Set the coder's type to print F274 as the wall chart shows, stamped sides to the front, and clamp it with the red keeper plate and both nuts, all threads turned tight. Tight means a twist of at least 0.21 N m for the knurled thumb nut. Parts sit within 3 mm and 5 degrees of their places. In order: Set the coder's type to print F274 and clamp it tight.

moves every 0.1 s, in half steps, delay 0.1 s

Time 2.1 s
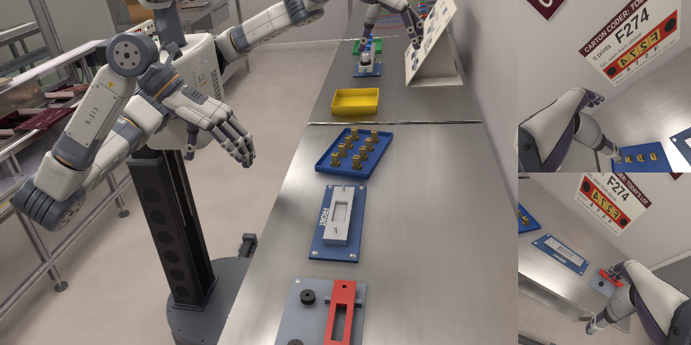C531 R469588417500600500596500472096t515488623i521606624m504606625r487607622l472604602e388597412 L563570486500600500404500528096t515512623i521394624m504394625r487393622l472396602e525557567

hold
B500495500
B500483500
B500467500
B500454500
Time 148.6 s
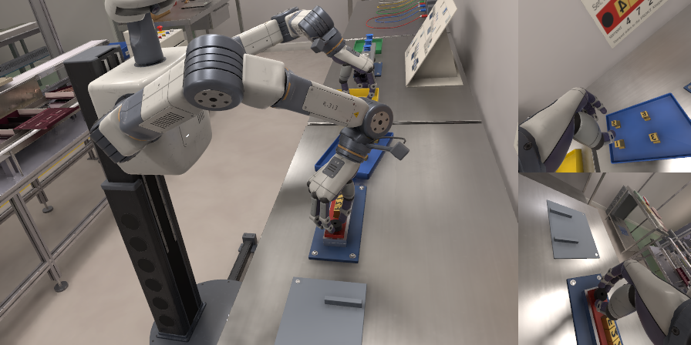C531 R519638422498600501414499449020t514527624i523562625m506562626r490542556l478542551e474550415 L553612521500600500404500528022t515479624i515427625m506457574r490460566l479461560e515578609

Rt500498500i500502500m500502500r500499500
Rt500496500i500504500m500504500r500499500
Rt500495500i500507500m500508500r500499501l500499501
Rt500497500i500506500m500507500r500498503l501497503
Rt501500500r500499506l500499504
Rl500499503
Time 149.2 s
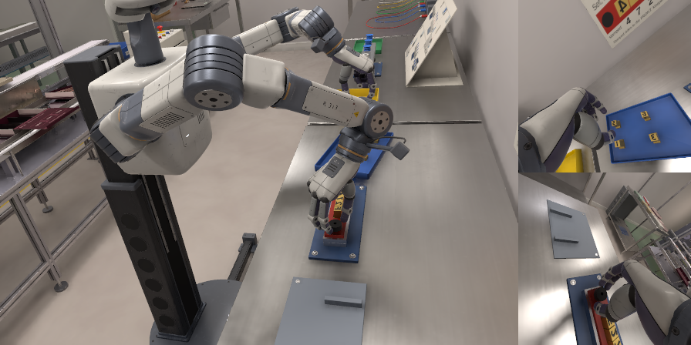C531 R519638422498600501414499449033t514522624i524569625m506569626r490541557l478540552e474550415 L553612521500600500404500528022t515479624i515427625m506457574r490460566l479461560e515578609

Rr500500503l500500506
Rm500499499r500500502
R500500500500484500500r500500502
R500500500501442499500r500500502e486498481
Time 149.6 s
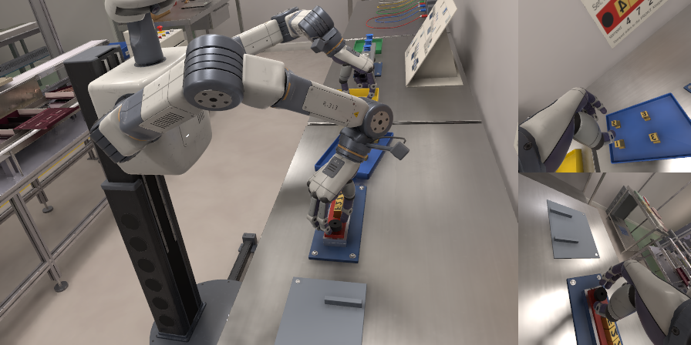C531 R519638422498600501414499449033t515523624i524570625m506571626r490540562l478539558e474550415 L553612521500600500404500528022t515479624i515427625m506457574r490460566l479461560e515578609

R500500500501404499500r500500502e470504457
R499500499503392497500r500500502e460514440
R500500500503390497500e453524429
R500500500501390499500e445532423
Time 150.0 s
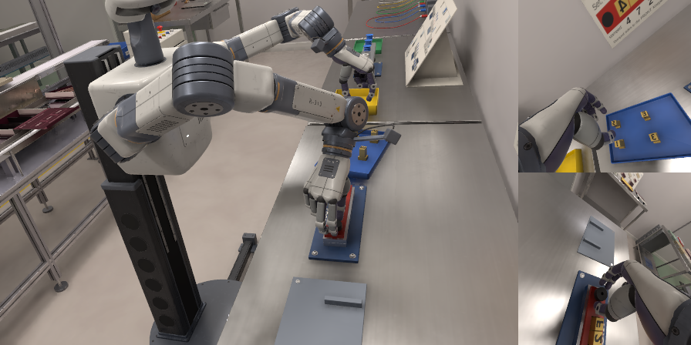C531 R519638422498600502456501410032t515523624i524571625m506570625r490540565l478539559e469551407 L553612521500600500404500528022t515479624i515427625m506457574r490460566l479461560e515578609

R500500500500390497500e435534424
R500500500502390496500e422540422
R500500500502392496500
R499500499503390497500e402540432
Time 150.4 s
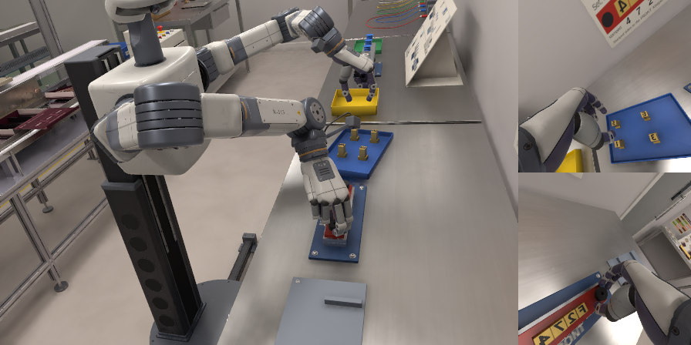C531 R519638422498600502536502407032t515523624i524571625m506570625r490540566l478539559e456559391 L553612521500600500404500528022t515479624i515427625m506457574r490460566l479461560e515578609

R499500499503392497500e399552437
R499500499503396497500
R500502497503400497500
R500502497503410497500
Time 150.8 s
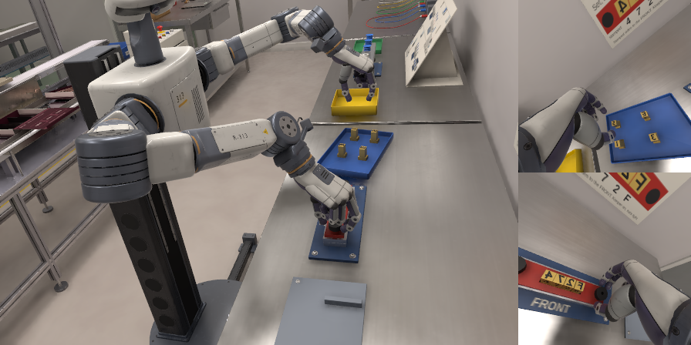C531 R519638422498600502592503460032t515523624i524571625m506570625r490540566l478539559e436568378 L553612521500600500404500528022t515479624i515427625m506457574r490460566l479461560e515578609

R500502497503422497500e457512488
R501502499501426499500
R503498500501430499500e489522494
R501500499503430497500e499542493
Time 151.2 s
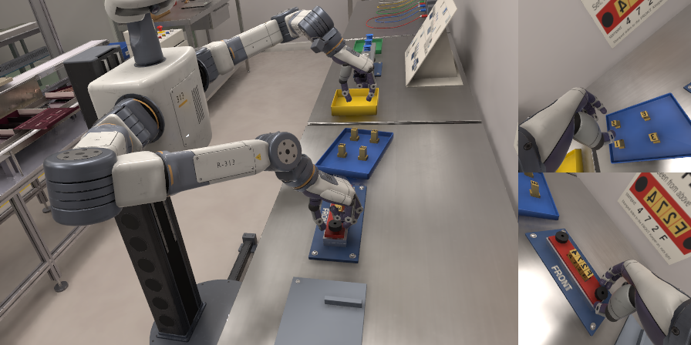C531 R519638422498600501598502521032t515523624i524571625m506570625r490540566l478539559e426572375 L553612521500600500404500528022t515479624i515427625m506457574r490460566l479461560e515578609

R500502497503426497500e507552493
R500502497501420499500e526554499
R501500499501412499500e541556504
R503500500501402499500
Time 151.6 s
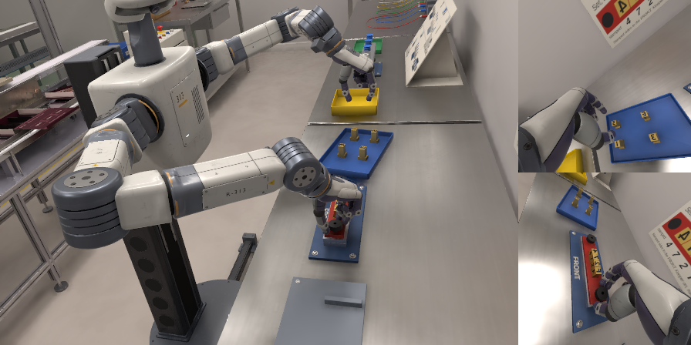C531 R519638422499600501567500575032t515523624i524571625m506570625r490540566l478539559e431585374 L553612521500600500404500528022t515479624i515427625m506457574r490460566l479461560e515578609

R501502501501396499500
R501500501501390499500
R501500501501388499500
R503500500501386499500e598494550 Le500502500
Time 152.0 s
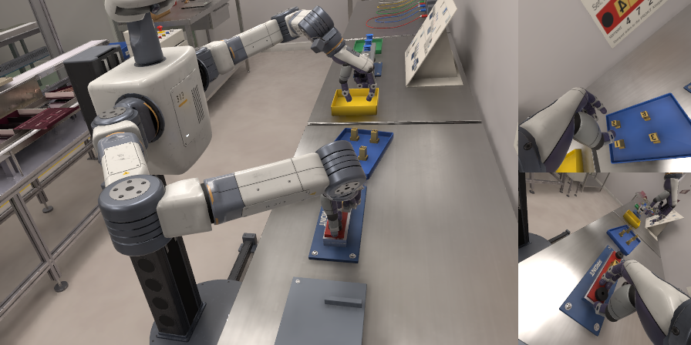C531 R519638422499600502506498600032t515523624i524571625m506570625r490540566l478539559e443588378 L553612521500600500404500528022t515479624i515427625m506457574r490460566l479461560e515578609

R503500500499388499500
R501498499499388499500e585484556
R500500500497390500500e570464555
R501500501497388497500e559438554
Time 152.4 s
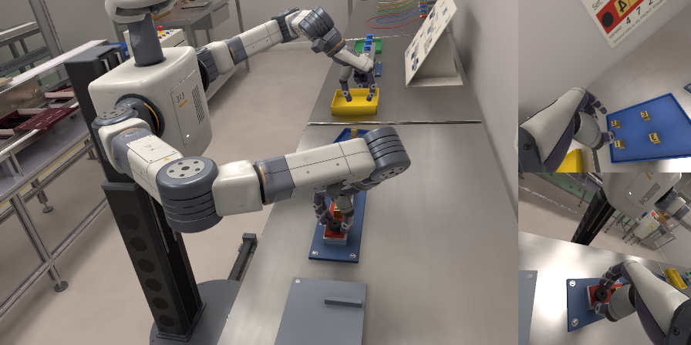C531 R519638422499600503431497572032t515523624i524571625m506570625r490540566l478539559e462588389 L553612521500600500404500528022t515479624i515427625m506457574r490460566l479461560e515578609

R501498499497388497500e547436549
R500496497497416500500e529452536
R500498497497460500500
hold
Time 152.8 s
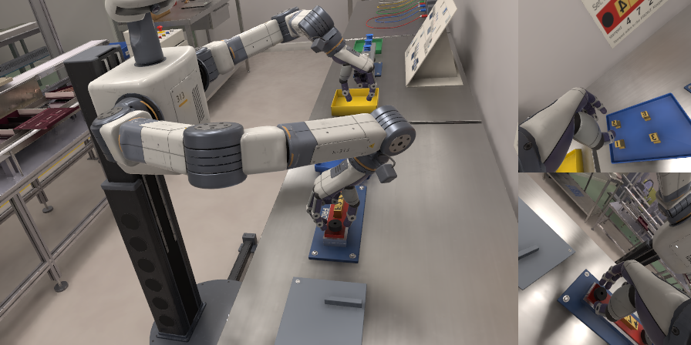C531 R519638423498600503400498506032t515523624i524571625m506570625r490540566l478539559e471577398 L553612521500600500404500528022t515479624i515427625m506457574r490460566l479461560e515578609

hold
hold
hold
Rt500505500i500495500m500496500
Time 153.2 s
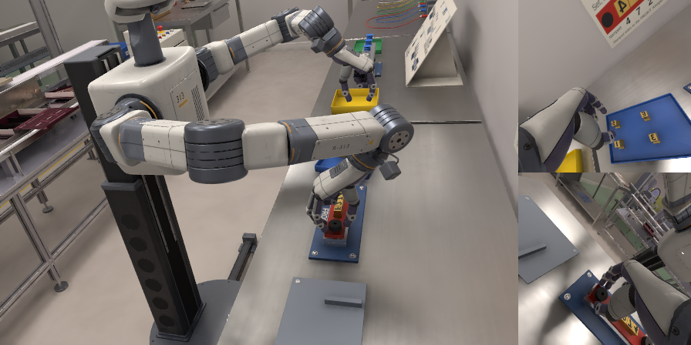C531 R519638422499600502400499502032t515523624i524571625m506570625r490540566l478539559e472576398 L553612521500600500404500528022t515479624i515427625m506457574r490460566l479461560e515578609

hold
Ri500495500m500496500
Rt500504500i500495500m500496500
Rt500499500i500495500m500496500
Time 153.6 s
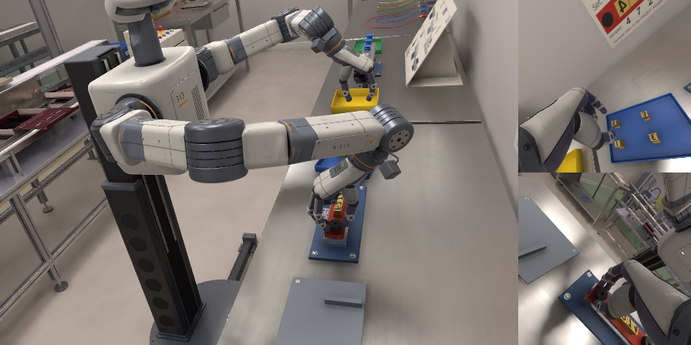C531 R519638422499600502400499502024t515527624i524566625m506566625r490540566l478539559e472576398 L553612521500600500404500528022t515479624i515427625m506457574r490460566l479461560e515578609

Rt500500499i500499500m500501500
Rt500506498i499497498m500499499
Rt501513497i499495498m500497498r500500497l501500498
Rt501513497i499494498m500495498
Rt501509498i499495499m500496499r500500497l501500497
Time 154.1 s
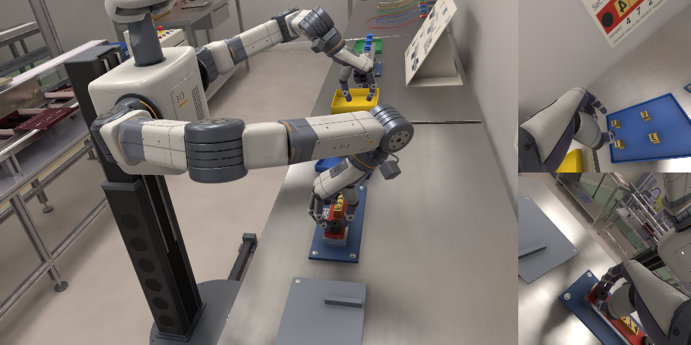C531 R520638422499600502400499502021t515529624i524565625m506565625r490540564l479539558e472576398 L553612521500600500404500528022t515479624i515427625m506457574r490460566l479461560e515578609

R500500500500510500500i499494499r500500497
R500500500499548501500l500500498
R500500500499588501500t501509498r500500497l500500498e475508474
R499500499499606501500i499494498r500500497l500500498
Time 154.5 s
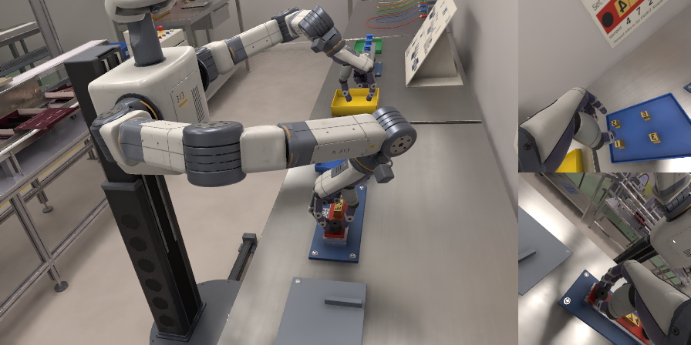C531 R520638422499600501403498526021t515529624i524564626m506564625r490540561l479540555e471577397 L553612521500600500404500528022t515479624i515427625m506457574r490460566l479461560e515578609

R499500499499608501500t502510498i499493498m500496499l500501498e445504453
R497500500500610500500t503512497m499495498r500501498l500501498
R500500500500610500500t503513497i499493498m499494498l500501498e420496446
R500500500500608500500r499501498l500501498
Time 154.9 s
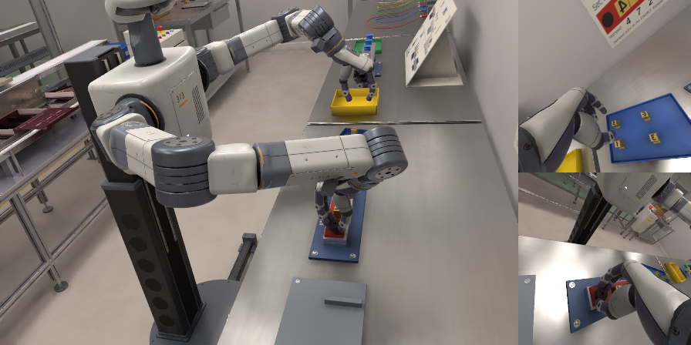C531 R519638422499600501453499588020t514529624i524564625m506564625r491541558l479541553e460578388 L553612521500600500404500528022t515479624i515427625m506457574r490460566l479461560e515578609

R500500500499608501500m500495498e405492453
R499500501500610500500i499492498r499501499l500501499
R499500501500608500500e411484469
R500500500500598500500
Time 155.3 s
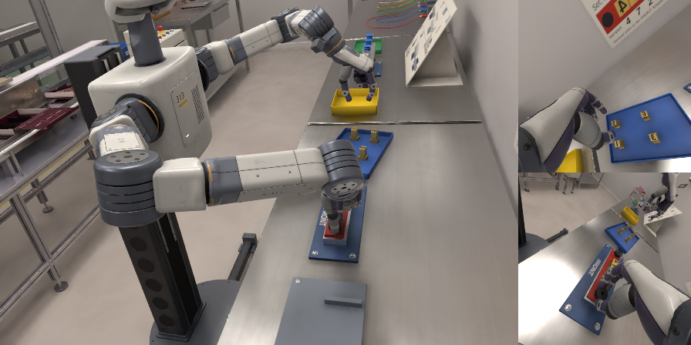C531 R519638422498600501530499595020t514529624i524564625m506564624r490541556l478542551e441576378 L553612521500600500404500528022t515479624i515427625m506457574r490460566l479461560e515578609

R500500500499588499500r500502499
R499500501497580500500e456468496
R499500501499574501500
R500500500500566500500e483476502
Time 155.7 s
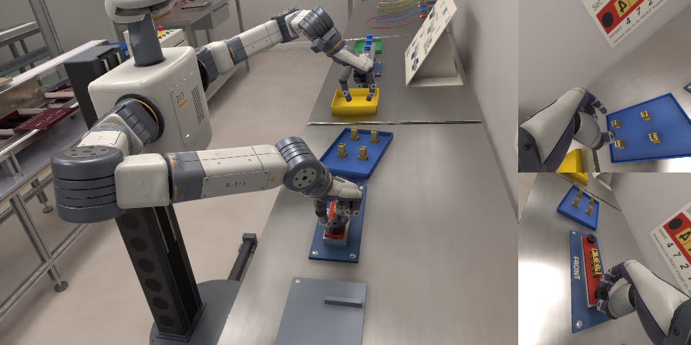C531 R519638422498600501585501553020t514529624i524564626m506564624r490543556l478542551e428569376 L553612521500600500404500528022t515479624i515427625m506457574r490460566l479461560e515578609

R499500501500564500500e492498500
R499502501499568501500e499514496
R500502500499572501500e514528498
R500500500499576501500t504512496e527532500
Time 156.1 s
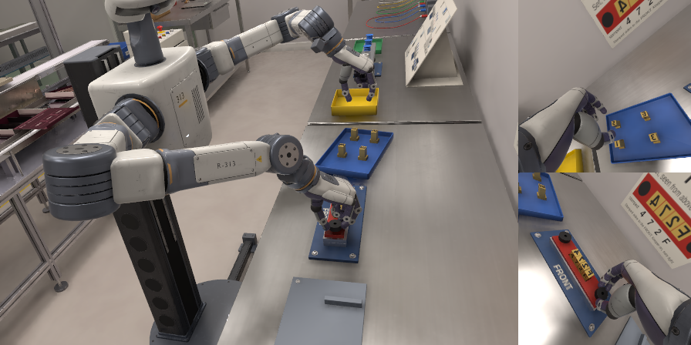C531 R519638422499600502600501507020t514530624i524564626m506564624r490543556l478542551e427571375 L553612521500600500404500528022t515479624i515427625m506457574r490460566l479461560e515578609

R500500500500590503500
R501500501500600503500
R501500501497606503500
R501500501496610504500
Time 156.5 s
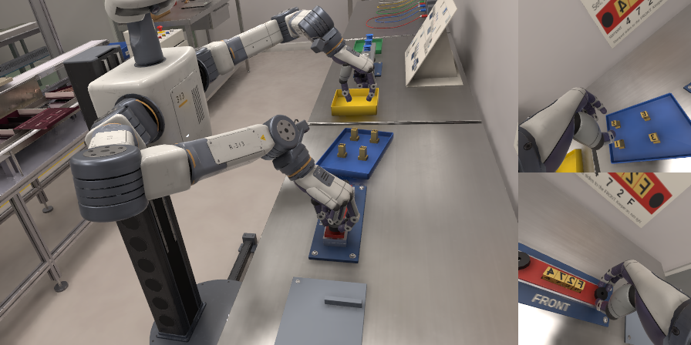C531 R519638422499600503586502449020t515529624i524564626m506564624r490543556l478542551e435572377 L553612521500600500404500528022t515479624i515427625m506457574r490460566l479461560e515578609

R501500501497610505500e603476556
R501500501498612504500e597476561
R500500500497610503500
R500500500497612505500e576490558
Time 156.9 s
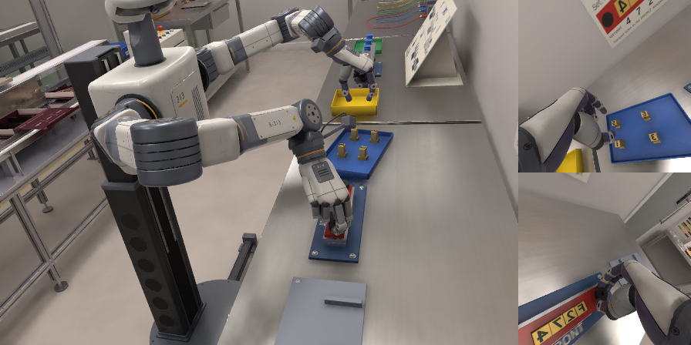C531 R519638422500600502522502402020t515529624i524564625m506563624r490543556l478542551e455568387 L553612521500600500404500528022t515479624i515427625m506457574r490460566l479461560e515578609

R500500500498610507500e563474562
R501500501498606504500t504514496m500497499e550466560
R501500501500580503500e533470546
R500498500500550503500
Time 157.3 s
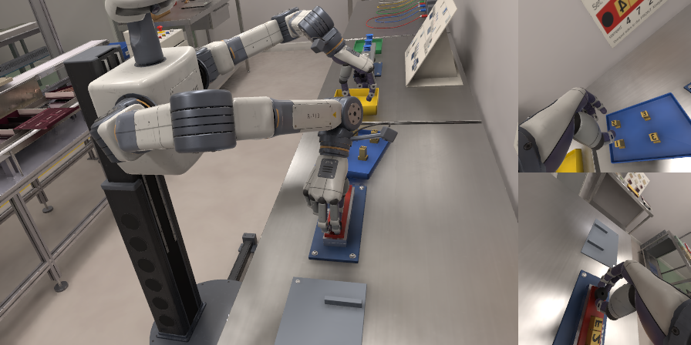C531 R519638422500600501448501415020t515529624i524564625m506564624r490543556l478542551e469564399 L553612521500600500404500528022t515479624i515427625m506457574r490460566l479461560e515578609

R500500500500536503500
R500500500501534501500
R500502503503534503500e512472529
R500500500503532503500e515434556
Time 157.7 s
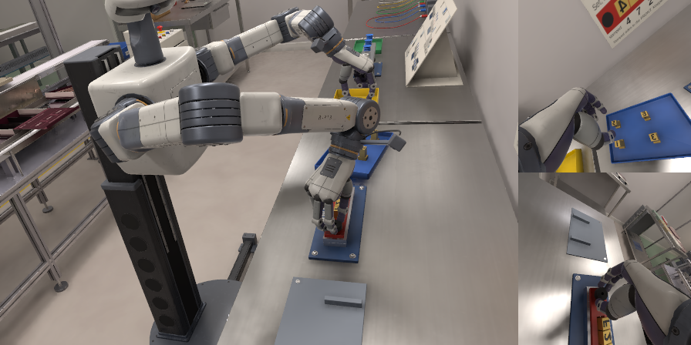C531 R519638422499600501425500434020t515529624i524564625m506563624r490543556l478542551e472561405 L553612521500600500404500528022t515479624i515427625m506457574r490460566l479461560e515578609

R500498500501528501500e512442553
R500498500500516500500
Rt504513497i498492497
hold
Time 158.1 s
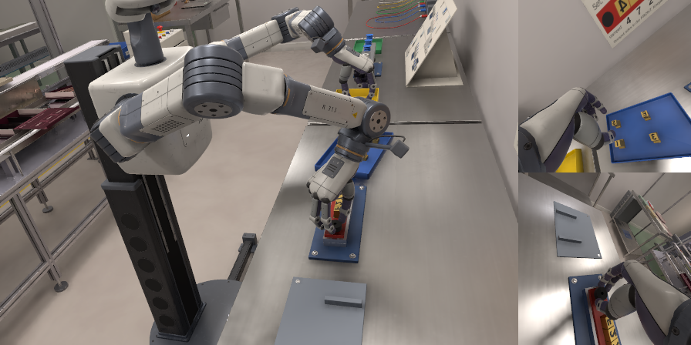C531 R519638422499600501417500445020t515529624i524564626m506564624r490543556l478542551e474553411 L553612521500600500404500528022t515479624i515427625m506457574r490460566l479461560e515578609

hold
Rt502507498i499495499m500498499
Rt500501500i500499500m500499500
Rt500498500i500502500m500502500
Rt500496500i500504500m500504500
Ri500504500m500505500
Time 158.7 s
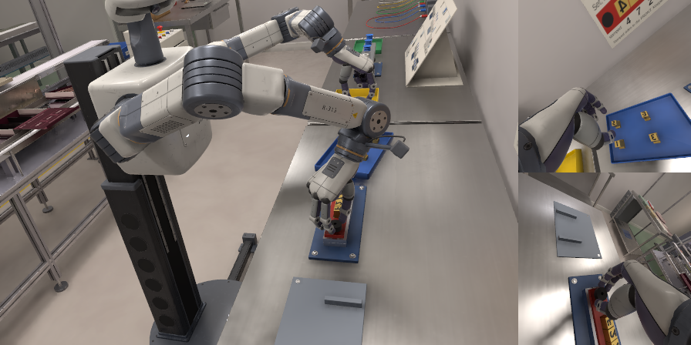C531 R519638422499600502417500445022t515527624i524565626m506564625r490543556l478542551e474553411 L553612521500600500404500528022t515479624i515427625m506457574r490460566l479461560e515578609

Rm500503500
Ri500503500m500502500r500499502l500500502
Rt500499500i500502500r500498506l501498505
Rm500501501r500498504l500498503
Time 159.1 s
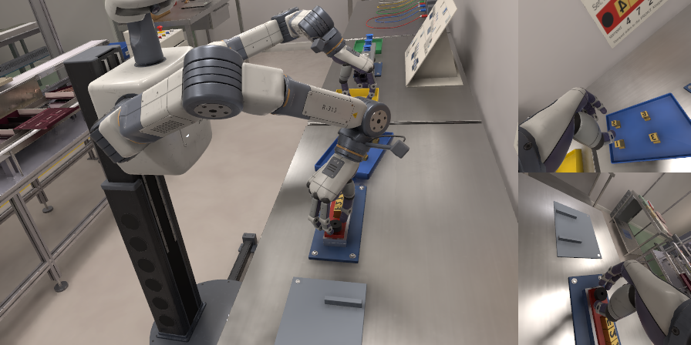C531 R519638422499600502417500445029t515525624i524569626m506569625r490543556l478542551e474553411 L553612521500600500404500528022t515479624i515427625m506457574r490460566l479461560e515578609

Rm500501501r500498507l501498505
R500502500500480500500l500500503
R500502500501438499500r500499505
R499500501501404499500r500500502l500500502e472486474
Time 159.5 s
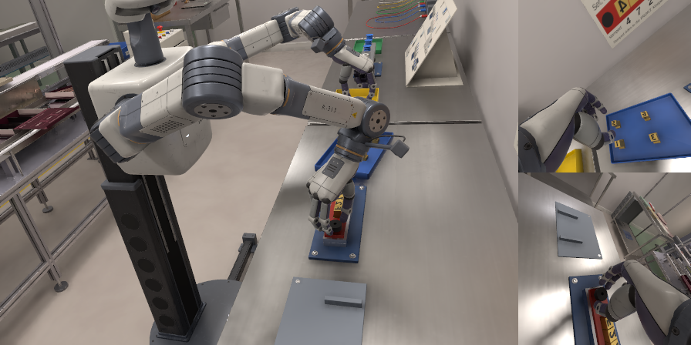C531 R519638422499600502420500440031t515524624i524571626m506570625r490540564l478539557e473553411 L553612521500600500404500528022t515479624i515427625m506457574r490460566l479461560e515578609

R497498500501390499500e460506450
R500500500501390499500e450526429
R500502500503392497500e442536423
R500500500502392496500e431530425
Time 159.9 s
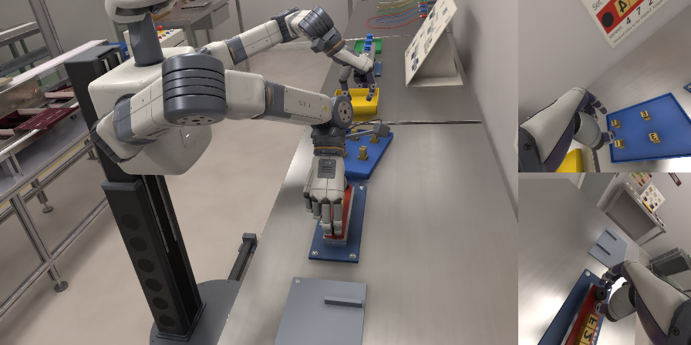C531 R519638422498600502493502400032t515524624i524571626m506570626r490540566l478539559e462556397 L553612521500600500404500528022t515479624i515427625m506457574r490460566l479461560e515578609

R500500500502392496500l501500501e421542423
R500498500500390497500
R499500499501392499500
R499500499503394497500e401550443
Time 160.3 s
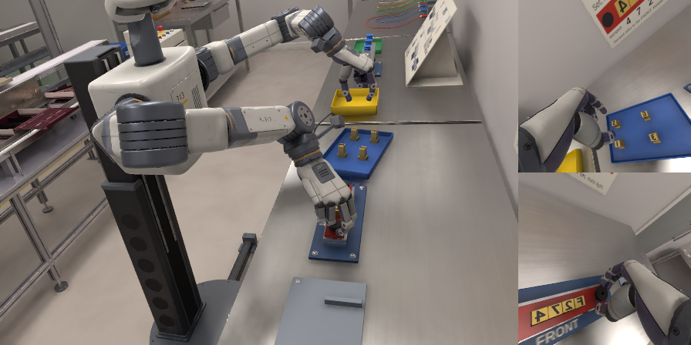C531 R519638422498600501567502426032t515524624i524571626m506570626r490540566l479539560e445563383 L553612521500600500404500528022t515479624i515427625m506457574r490460566l479461560e515578609

R499502499503396497500
R500502497503402497500
R500500497503416497500
R500500497504426499500
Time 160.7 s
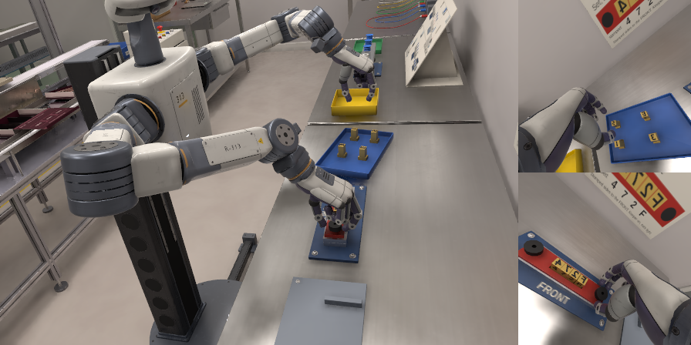C531 R519638422498600501600502491032t515524624i524571626m506570626r490540566l479539560e429572376 L553612521500600500404500528022t515479624i515427625m506457574r490460566l479461560e515578609

R501502499504426499500
R501502499503428497500
R501500499503428497500e503538495
R501500499501424499500e519552497
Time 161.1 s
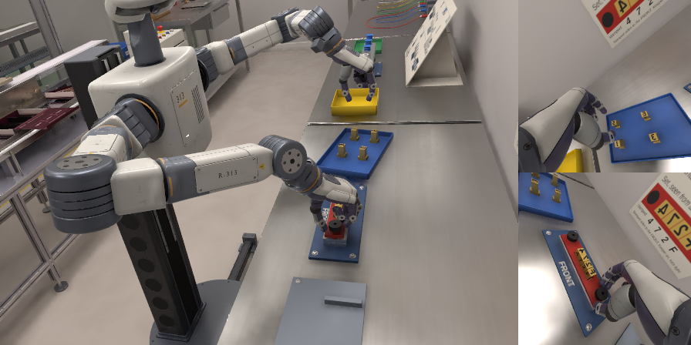C531 R519638422498600501593501538032t515524624i524571626m506570626r490540566l479539560e426575375 L553612521500600500404500528022t515479624i515427625m506457574r490460566l479461560e515578609

R501502499501418499500e530554500
R501502499501410499500
R500500500501402499500
R501500501501396499500
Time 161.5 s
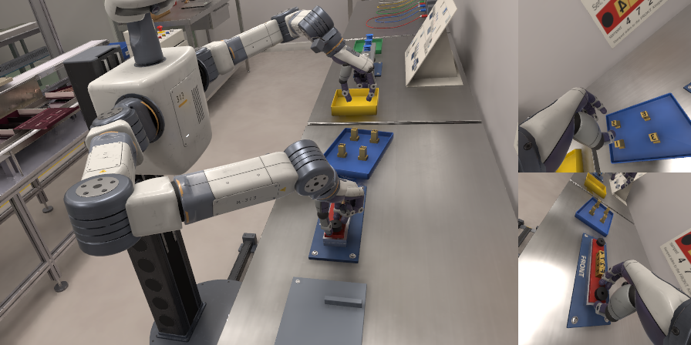C531 R519638422498600501555500583032t515524624i524571626m506570626r490540566l479539560e432585375 L553612521500600500404500528022t515479624i515427625m506457574r490460566l479461560e515578609

R501500501501390499500
R503500500501388499500e598506544
R503502500501390499500e596490551
R500500500499390499500
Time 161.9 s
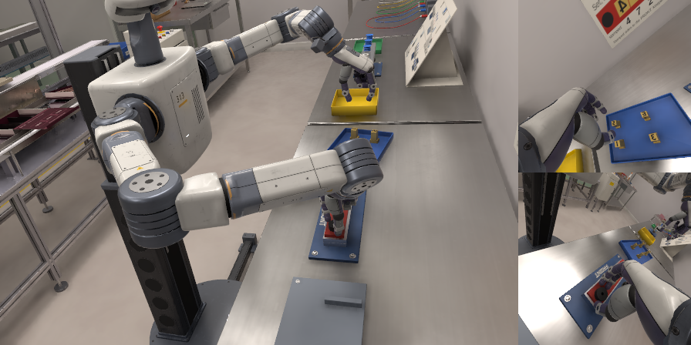C531 R519638422499600503470497595032t515524624i524571626m506570626r490540566l479539560e455587384 L553612521500600500404500528022t515479624i515427625m506457574r490460566l479461560e515578609

R500500500499390499500e578490554
R500500500499390499500e569474554
R501500499499390499500e554450551
R501498499496394498500e543438548
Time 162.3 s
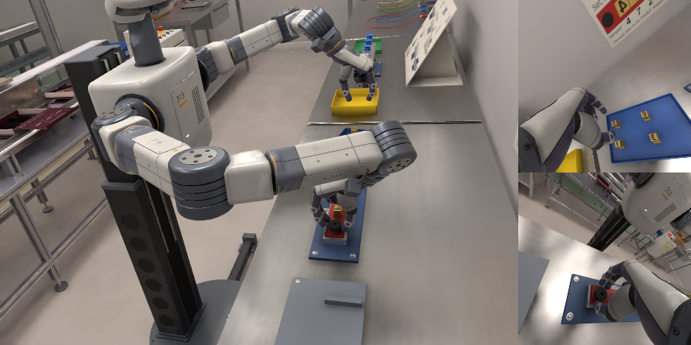C531 R519638422499600504411497545032t515524624i524571626m506570626r490540566l479539560e469582394 L553612521500600500404500528022t515479624i515427625m506457574r490460566l479461560e515578609

R500498500496426498500
R499498499497468500500e509478513
hold
hold
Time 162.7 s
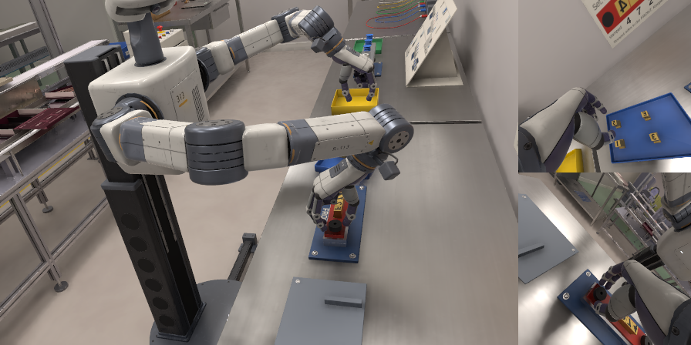C531 R519638423499600502400498502032t515524624i524571626m506570626r490540566l479539560e472576398 L553612521500600500404500528022t515479624i515427625m506457574r490460566l479461560e515578609

R501500499
hold
Rt500504501i500494500m500495500
hold
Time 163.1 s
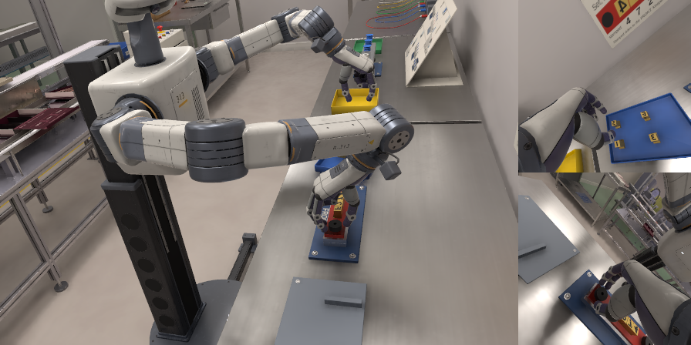C531 R519638422498600502400498502032t515524624i524571626m506570626r490540566l479539560e472576399 L553612521500600500404500528022t515479624i515427625m506457574r490460566l479461560e515578609

Rt500504500i500494500m500494500
Rt500506500i500494500m500494500
Rt500503500i500499500m500499500
Rt501511497i499494498m500495497r500500499l500500499
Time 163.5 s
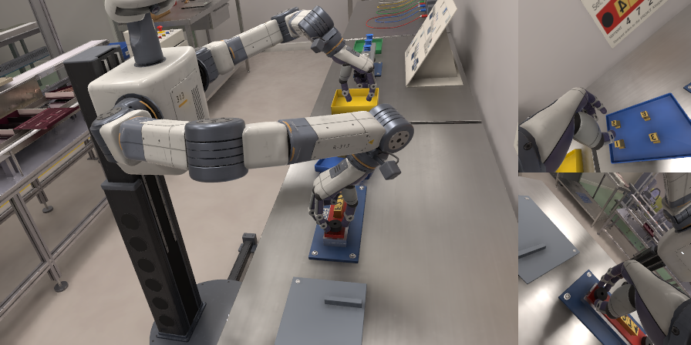C531 R519638422498600502400498502022t515528625i524564626m506564626r490540566l479539560e472576399 L553612521500600500404500528022t515479624i515427625m506457574r490460566l479461560e515578609

Rt502524491i498488495m500489494r500500497l500500497
Rt504535484i497482493m499483492
Rr500500497
Ri497483494m499483493r500500497l501501498
R499498501500518500500l501501498
